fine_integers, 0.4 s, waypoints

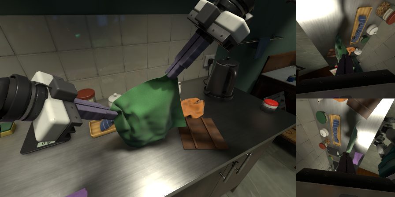R 430 -239 1234, 29 49 -82, -95 7 -29, 2. L 444 -63 1143, 33 -70 -64, 94 19 27, 2. Base. Head -25 33. Camera 151 -37 1372, 76 -35 -55, -42 -91 0
42999,-23890,123351,-18051,17942,2034,222,44411,-6323,114302,15605,16867,-4057,205,0,0,0,-4361,5777

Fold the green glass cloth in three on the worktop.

43305,-24025,120905,-17818,16187,2768,399,44101,-3597,117194,17634,17418,-1453,397,-4,2,1,-4365,5779
